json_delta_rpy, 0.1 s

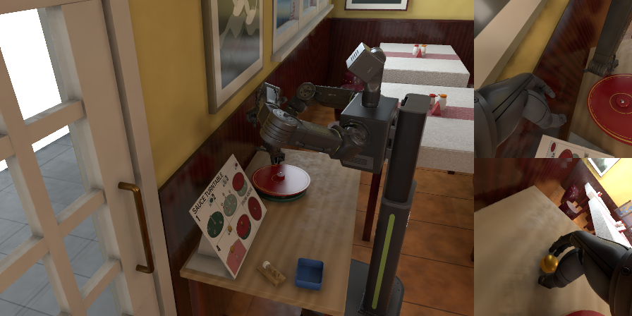R 514 -166 12, 0 0 -100, 7 -100 0, 47, tips 13 8 104, 20 69 105, 5 68 105, -9 34 52, -18 33 49. L 468 130 360, 0 -1 -100, -87 50 0, 24, tips 13 -14 104, 13 -65 105, 5 -36 63, -8 -34 55, -17 -33 50. Base. Camera -182 1426 994, 44 -76 -47, -87 -49 -3

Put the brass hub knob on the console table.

{"right": {"grip": 0.58}}
